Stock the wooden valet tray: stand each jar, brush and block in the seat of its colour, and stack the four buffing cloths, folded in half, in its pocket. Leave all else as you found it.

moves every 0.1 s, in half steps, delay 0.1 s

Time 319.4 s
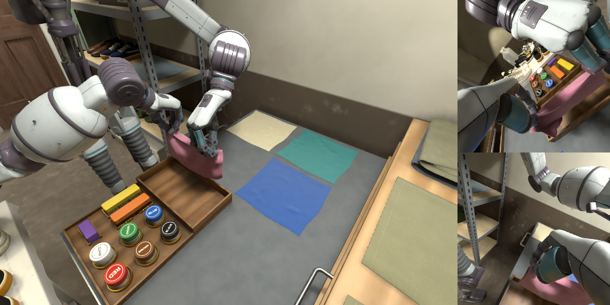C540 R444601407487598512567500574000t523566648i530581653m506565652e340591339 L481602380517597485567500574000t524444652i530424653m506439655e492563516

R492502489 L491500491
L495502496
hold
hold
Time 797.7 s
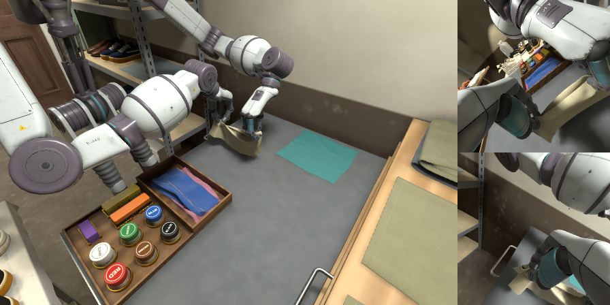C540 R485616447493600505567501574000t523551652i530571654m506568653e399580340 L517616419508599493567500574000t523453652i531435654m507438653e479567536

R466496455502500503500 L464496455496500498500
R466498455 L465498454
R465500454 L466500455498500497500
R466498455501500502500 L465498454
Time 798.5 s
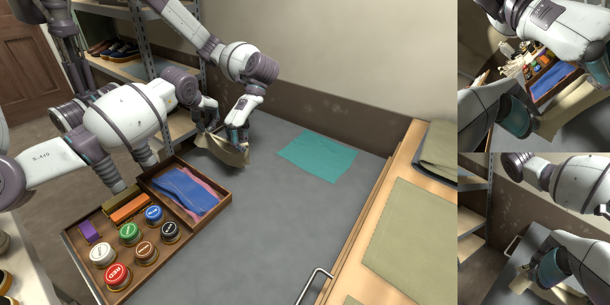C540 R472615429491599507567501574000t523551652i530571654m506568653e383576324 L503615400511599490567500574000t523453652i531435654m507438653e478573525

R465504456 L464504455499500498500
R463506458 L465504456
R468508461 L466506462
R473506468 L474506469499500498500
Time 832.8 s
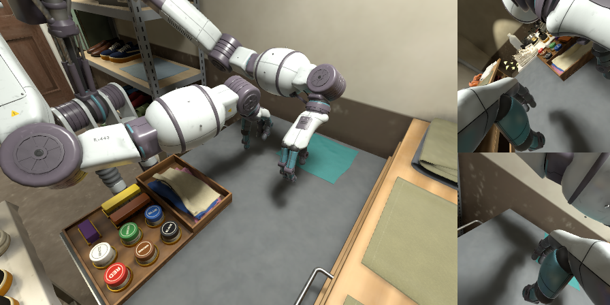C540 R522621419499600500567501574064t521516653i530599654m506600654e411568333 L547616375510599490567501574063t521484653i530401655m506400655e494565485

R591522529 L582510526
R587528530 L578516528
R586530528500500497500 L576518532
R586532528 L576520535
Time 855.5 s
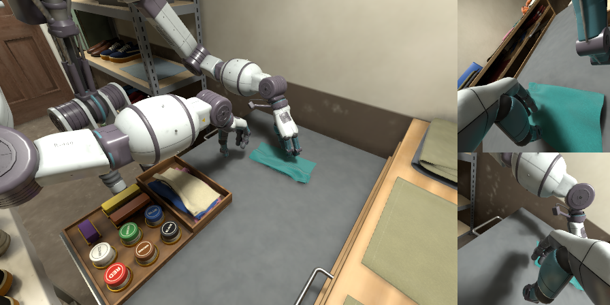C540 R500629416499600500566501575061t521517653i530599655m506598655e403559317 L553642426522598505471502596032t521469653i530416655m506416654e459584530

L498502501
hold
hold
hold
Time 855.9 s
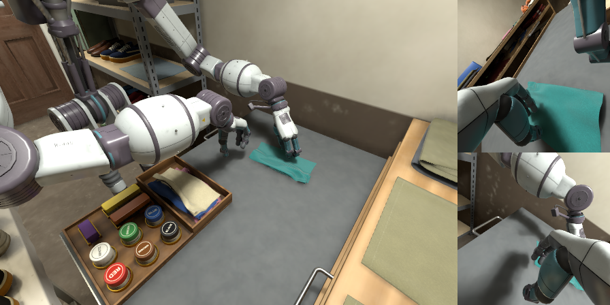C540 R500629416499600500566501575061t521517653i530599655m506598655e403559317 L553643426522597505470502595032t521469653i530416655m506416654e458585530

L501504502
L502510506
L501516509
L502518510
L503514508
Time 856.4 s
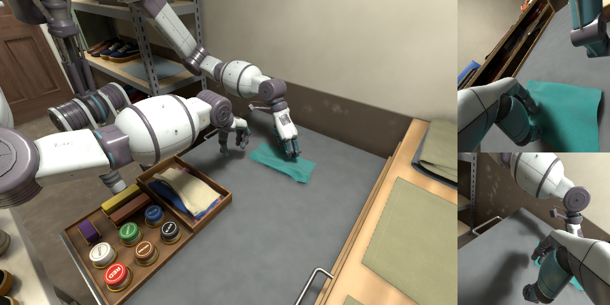C540 R500629416499600500566501575061t521517653i530599655m506598655e403559317 L553645427522597505470502595032t521469653i530416655m506416654e458585530

L503510505
L502510503
hold
L502508503
hold
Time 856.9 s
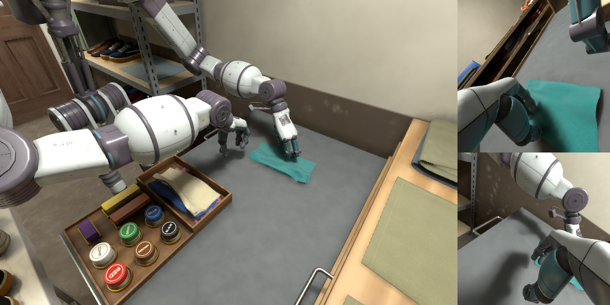C540 R499629416499600500566501575061t521517653i530599655m506598655e403559317 L553645428522598504471503596033t521469653i530416655m506416654e458584531

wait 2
L503506505
L507506510
L513506515
L519504521
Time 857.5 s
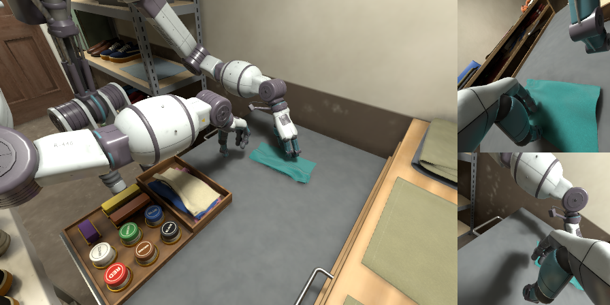C540 R499629416499600500566501575061t521517653i530599655m506598655e403560317 L554645429522598504471503596033t521469653i530415655m506416654e458584531

L522504521
L523502523502498499500
L523502523i499502499
L522500524
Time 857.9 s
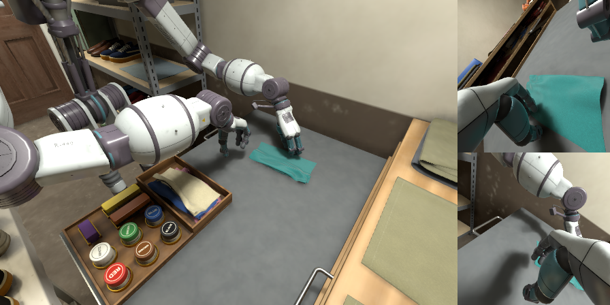C540 R500629416499600500566501575061t521517653i530599655m506598655e403559317 L558645433522597504470503595033t521469653i530415655m506416654e460583533

L522500524
L519500521
L519502516i501499500
L515506514503500500500
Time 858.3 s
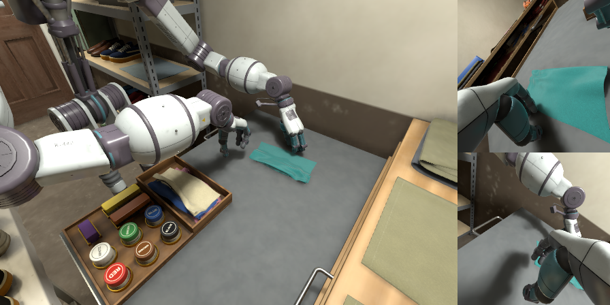C540 R500629416499600500566501575061t521517653i530599655m506598655e403559317 L562645437522597505470502595032t521468653i529417654m506416654e462581534

L511506509
L506508505i500498501
L503508505t500496500i500501501m500501500
Lt500493499i499503500m500502500
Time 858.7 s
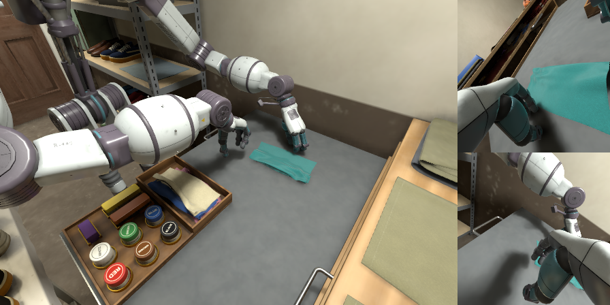C540 R499629416499600500566501575061t521517653i530599655m506598655e403559317 L564645438522597505470502595032t521468653i530416654m506416654e463580534

Lt501491498i499505499m500503499
Lt500503500i499500500m500499500
Rt500499500i500501500m500501500 L502506503t500507501i500498500m500497500
Rt500495500i500504500m500505500 L502500503502500499500t499511502i500493501m500493501
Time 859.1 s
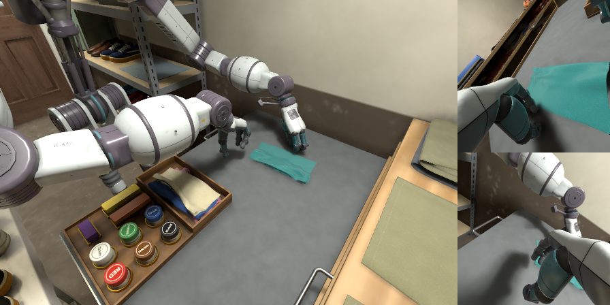C540 R499629416499600500566501575061t521517653i530599655m506598655e403559317 L564645438522597505470502595027t522464652i530417654m506417654e463580534

Rt500492500i500508500m500508500 L504488502502502499500t500511501i500489501m500491501
Rt500490500i500510500m500510500 L508466497502506499500t500511500i500485500m500490500
Rt500489500i500511500m500511500 L510444490500512500500t500511500i500488500m500490500
Rt500489500i500511500m500511500 L518436477501522502500i500495500
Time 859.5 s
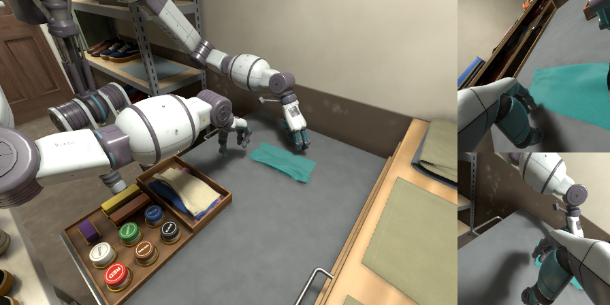C540 R500629416499600500566501575079t521508653i530608655m506608655e403560317 L565641438523597505473502596052t521477653i530404655m506406655e464579535

Rt500488500i500511500m500511500 L526440467503530500500
R504502499t500489500i500511500m500511500 L537442459502536499500
R512500499498500501500t501489500i500509500m500511500e513492501 L540448455502538499500
R519500499498502501500t501491499m500510500e521492505 L541450454503540500500
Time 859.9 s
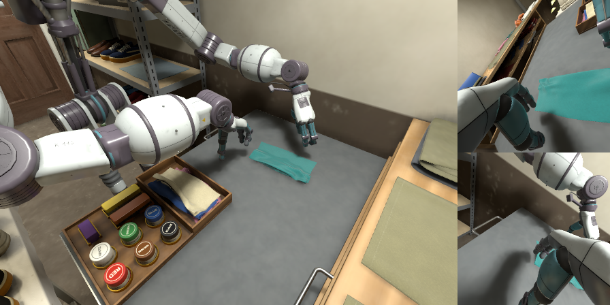C540 R500629416499600500566501575109t521494653i530623655m506622655e403559317 L570629432524597501494500600061t521483653i530401655m506401655e474573533

R528500498497502502500i500505499 L540452453501540502500
R537502496498504504500 L540458453501538502500
R544498496497504502500 L541464454501538502500
R547500497495504503500 L541468454502538503500
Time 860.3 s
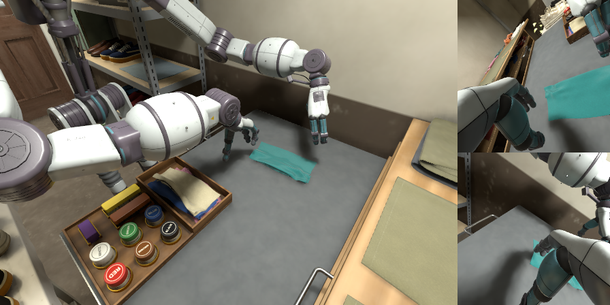C540 R506629416497600498567503574119t522487652i530628654m506630655e408558319 L578620422524597495521499598061t521483653i530401655m506401655e487567521

R546504500495504503500 L541472454501538504500
R547504501497504502500 L537474455501534504500
R546504502497504502500 L532476463502528503500
R546504502497502502500 L522482475504520502500
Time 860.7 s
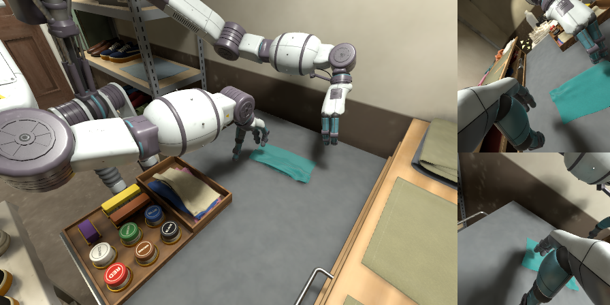C540 R515630415495600495569507572119t522486652i530628654m506630655e415557324 L586614413519598490546500589061t521483653i530401655m506401655e499559504

R545506505497502502500 L513486484503514500500
R544508503497504502500
R545508505497504502500
R546506502497504502500 L501500502
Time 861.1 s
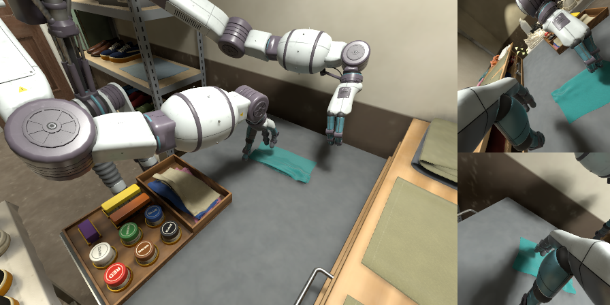C540 R524631416492599493571510570119t522486652i530628654m506630655e422556330 L589612410518598490553499585061t521483653i530401655m506401655e504553495

R546508502497504502500
R547508504497504502500
R544512503497504502500
R534522503e526494531
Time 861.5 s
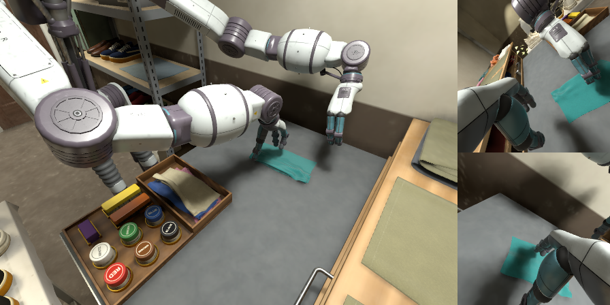C540 R533632416490599492572513568119t522486652i530628654m506630655e429555337 L589612410518598490553499585061t521483653i530401655m506401655e504553495

R521532502497502500500
R510536500
R504532502
R499524498
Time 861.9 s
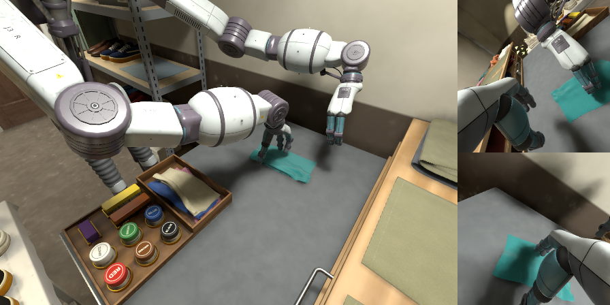C540 R538638417489599490573515567119t522486652i530628654m506630655e433555343 L589612411518598490553499585061t521483653i530401655m506401655e504553495

R499514498
R500508500
R500504500 L500500500
hold
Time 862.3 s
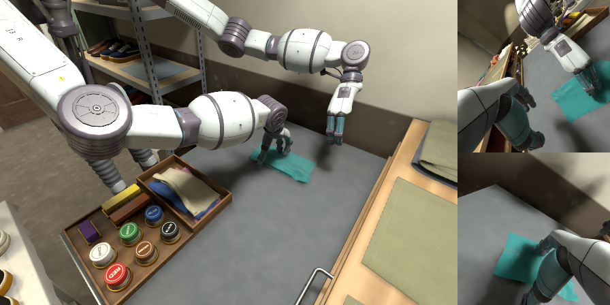C540 R537641417489599490573515567119t522486652i530628654m506630655e433556344 L589612411518598490553499585061t521483653i530401655m506401655e504553495

hold
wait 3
R500502500
R500508500
R500514500
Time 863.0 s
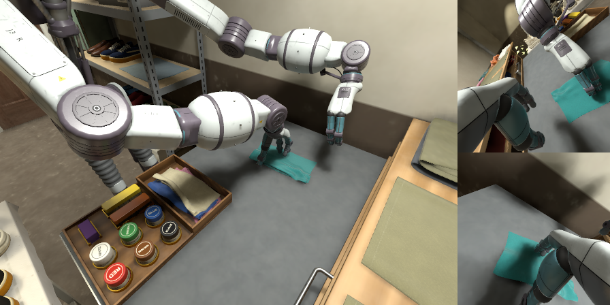C540 R537642417489599490573514567119t522486652i530628654m506630655e433556344 L589612411518598490553499585061t521483653i530401655m506401655e504553495

R500516500
R500512500
Rm500501500
hold
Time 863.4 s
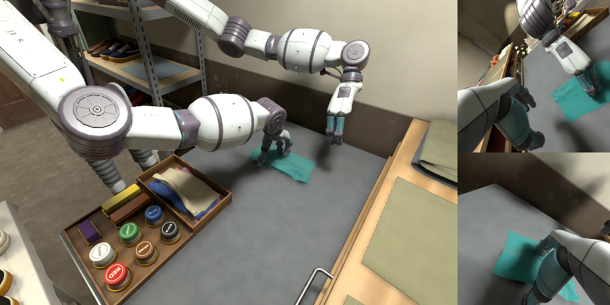C540 R538643417491599491573513567119t522486652i530628654m506629655e432557345 L589612411518598490553499585061t521483653i530401655m506401655e504553495

Rm500502500
hold
Rm500503500
hold
R499506498
Rm500503500
Rm500503500
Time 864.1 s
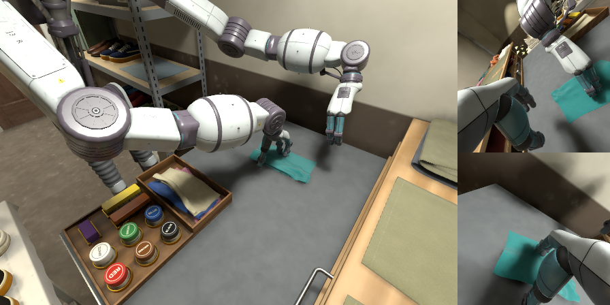C540 R538643417491599491573513567119t522486652i530628654m506629654e432558344 L589612411518598490553499585061t521483653i530401655m506401655e504553495

Rm500503500
R500508500
R502508503m500504500
R505506507
R508508511
R513508515
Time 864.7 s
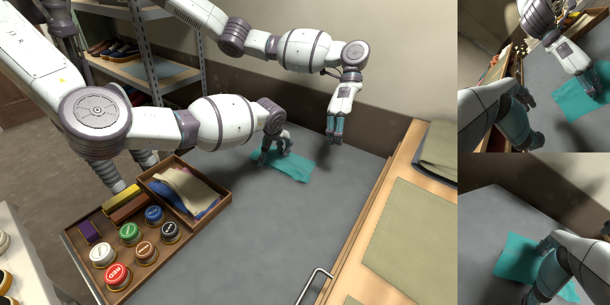C540 R538643417491599491573513567119t522486652i530628654m506627655e432557345 L588612410518598490553499585061t521483653i530401655m506401655e504553495

R517510520499498506500m500508499
R519510523m500511499
R519510523m500513499
R516510523m500516499
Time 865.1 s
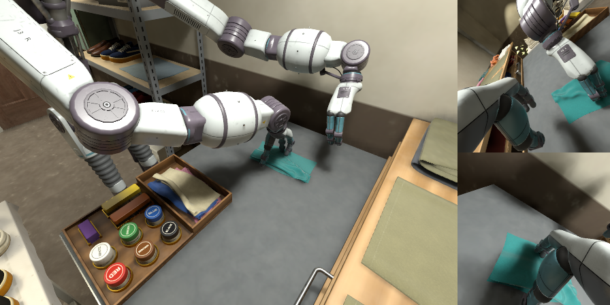C540 R541643420490599491573513567119t522486652i530628654m506623655e435557349 L588612410518598490553499585061t521483653i530401655m506401655e504553495

R515510519496500505500m500517498
R510510515m500519498
R508510511m501520498
R505510507m501519497
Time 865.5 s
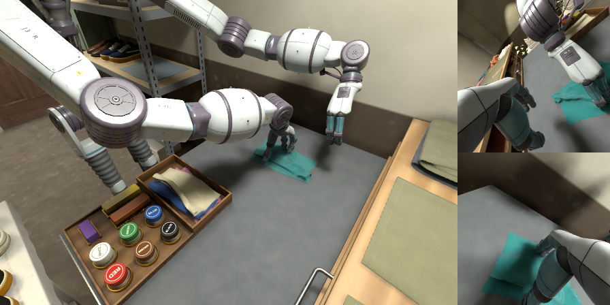C540 R544643423490599491573514567119t522486652i530628654m505625655e438557353 L588612410518598490553499585061t521483653i530401655m506401655e504553495

Rm501519497
Rm501518497
hold
Rm500515497
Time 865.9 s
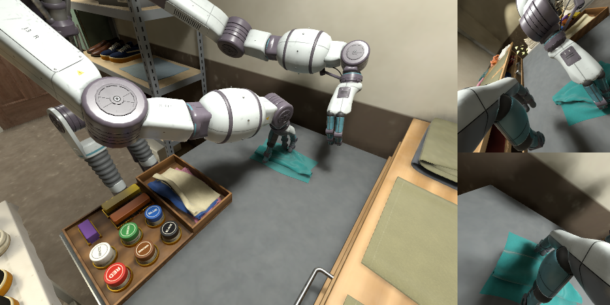C540 R544643424490599491573514567119t522486652i530628654m506631655e438557354 L588612410518598490553499585061t521483653i530401655m506401655e504553495

hold
Rm500512497
hold
Rm500509498
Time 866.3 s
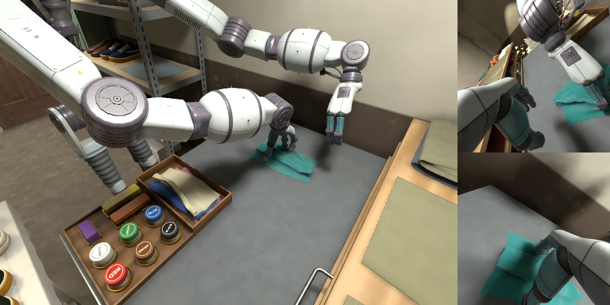C540 R544643424490599491573514567119t522486652i530628654m506635654e438557354 L588612410518598490553499585061t521483653i530401655m506401655e504553495

Rm500507499
Rm500506499
hold
Rm500505499
Rm500504500
Rm500503500
Rm500503500
Rm500502500
Rm500502500
Rm500501500
hold
Rm500500501
hold
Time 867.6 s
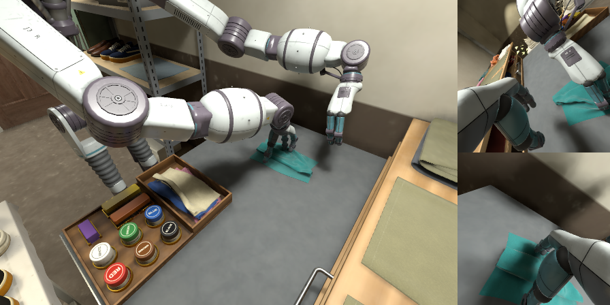C540 R545643424490599491573514567119t522486652i530628654m505633654e438557354 L589612411518598490553499585061t521483653i530401655m506401655e504553495

Rm500499501
hold
Rm501498501
hold
Rm501498501
Rm501497501
hold
Rm501496501
hold
hold
Rm501496501
Rm500495501
hold
hold
hold
Rm501495502
Rm501494502
hold
hold
hold
Rm501494501
Rm501493501
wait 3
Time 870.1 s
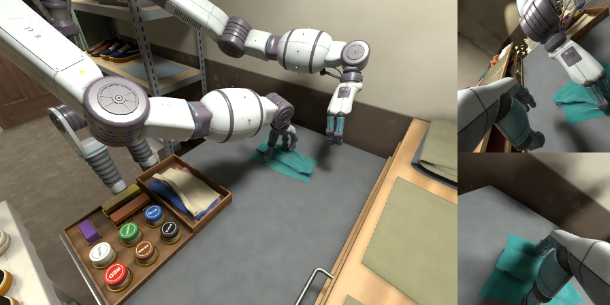C540 R545643424490599491573513567119t522486652i530628654m506631655e438556355 L589612411518598490553499585061t521483653i530401655m506401655e504553495

hold
hold
hold
Rm501493502
hold
Rm502492502
hold
hold
Rm501492501
hold
hold
Rm501492501
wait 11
Rm500493502
R497510500
R500510503
R505510507
R510510510m501495501
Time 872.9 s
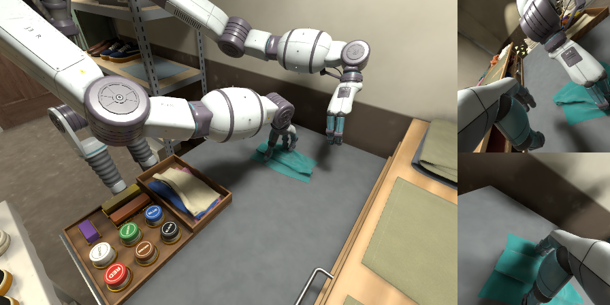C540 R545643425490599491573513567119t522486652i530628654m506629655e439556355 L589612411518598490553499585061t521483653i530401655m506401655e504553495

R512512514m501497501
R514512517m501501500
R515512519498498504500m501506500
R517510520m501511500
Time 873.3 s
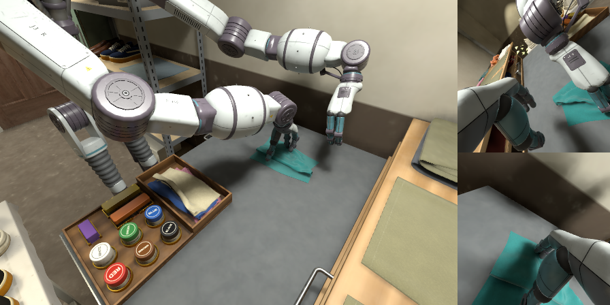C540 R548643427490599491573514567116t522486652i530628654m506618655e441556359 L588612410518598490553499585061t521483653i530401655m506401655e504553495

R518510522m501517500
R519510523499498506500m500521499
R517510520m500524498
R513512515m500527497
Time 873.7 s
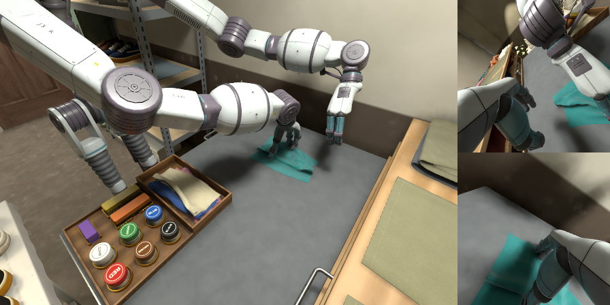C540 R551643430489599491572514567115t522486652i530628654m506615656e444555365 L588612410518598490553499585061t521483653i530401655m506401655e504553495

R508512511m500527496
R506510508m500526496
Rm500525496
hold
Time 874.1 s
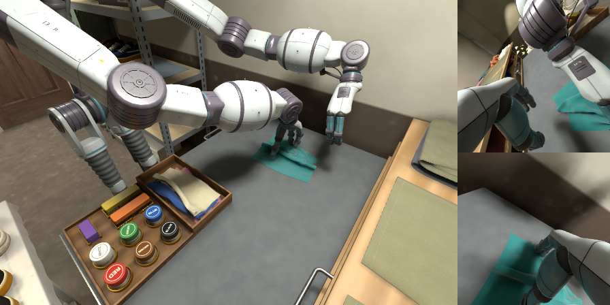C540 R553643432489599491572514568119t522486652i530628654m506628654e445554368 L588612410518598490553499585061t521483653i530401655m506401655e504553495

Rm499516496
Rm499513497
Ri500502499m499510498
Rm499508498
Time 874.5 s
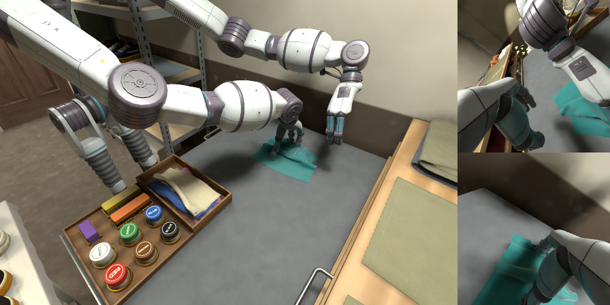C540 R553643433489599491572514568119t522486652i530628654m506638653e445554368 L588612410518598490553499585061t521483653i530401655m506401655e504553495

Ri500503499m499506499
Rm500505499
Ri500505498m500503500
Ri500501500m500502500
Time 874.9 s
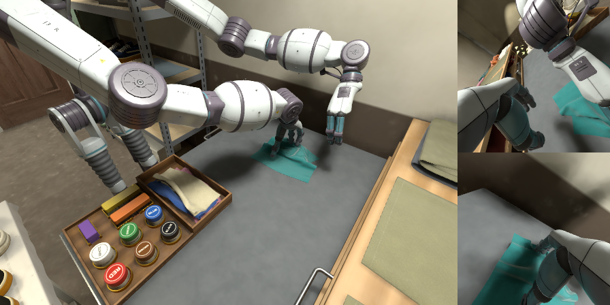C540 R553643433489599491572514568119t522486652i530630654m506638653e445554368 L588612410518598490553499585061t521483653i530401655m506401655e504553495

Rm500501500
R498508501t500508501i500497501m500492501 L500504500t500494500i500504500m500504500
R498504501t500512501i500493501m500487501e511488505 L499506498501502502500t500491500i500507500m500507500
R500496500t499513501i500490501m500484501e514478492 L492512496502504503500t500488500i500510500m500510500
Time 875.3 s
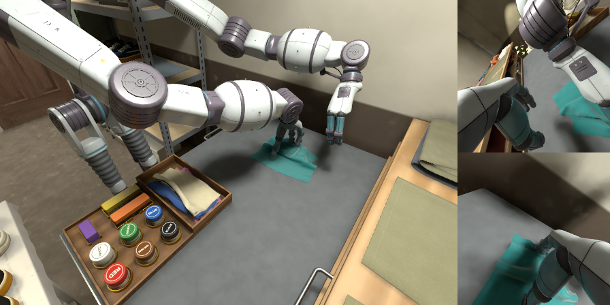C540 R553643433489599491572514568119t522488652i530630654m505636653e445554368 L589612411518598490553499585060t521482653i530402655m506402655e504553495

R499484498497498502500t499511500i500489500m501496501e513474484 L484516491501506504500t500489500i500511500m500511500
R499470498500498500500t500511500i500490500e507480478 L476522490502506506500t500499500i500502500m500501500
R497458500502498499500t500511500i500490500e500484476 L472522488505506507500t501491498i500507498m500503499
R490460497503498498500t500511500i500490500m500502500e494488470 L468526488505506507500t500499500i500503500m500503500
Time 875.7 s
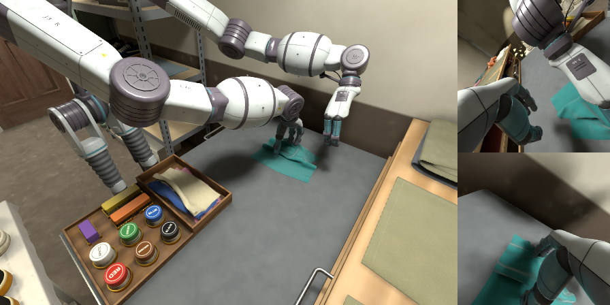C540 R553640433489599490571515568097t521504653i530615655m506628654e447551365 L586615409515598490556500583036t521470654i530413655m506413655e504554493

R482466495503498498500t500511500i500489500e487496460 L465530488505508507500t500498500i500502500m500501500
R473474492503498498500t500511500i500489500e481502452 L466528490505506507500t500491498i500507499m500504499
R464484491503496498500t500509500i500489500e474508450 L465528488505506507500t499500500i500501500m500502500
R459494490505496497500t500508500i500489500e470512450 L466528490505506507500t500495499i500504499
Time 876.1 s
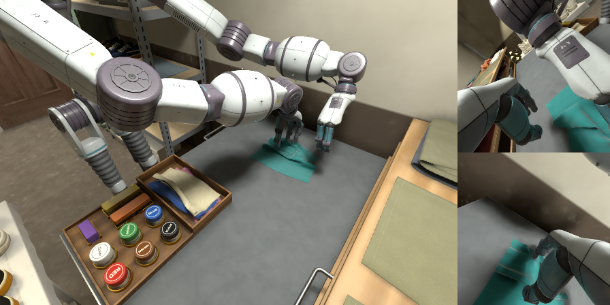C540 R550632432492599492571512570078t521518653i530602655m506630654e445549357 L579619407510599493560500580030t522466653i530417654m506415654e502556491

R456494489505496497500t500507500i500490500 L466524490503506505500t500505501i500497501
R456498489506498498500i500495500 L466526490505506507500
R458498488506498498500t500499500i500496500 L463528489505506507500
R458502488505496497500t500499500 L466526487505506507500
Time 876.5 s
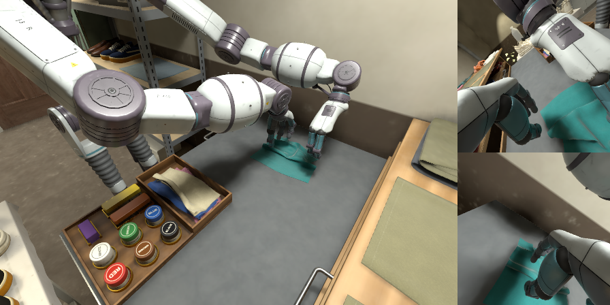C540 R542631430495600494569508572063t521526653i530590655m506630654e439551347 L572625405506600495563500578028t521466653i530417654m506417654e500558490

R455506492503496498500t499500500 L468530488505506504500
R456514497503496498500t500501500 L471534491505504504500
R464520501504496499500 L476538497505504507500
R472530502504496499500t500501500 L483540500
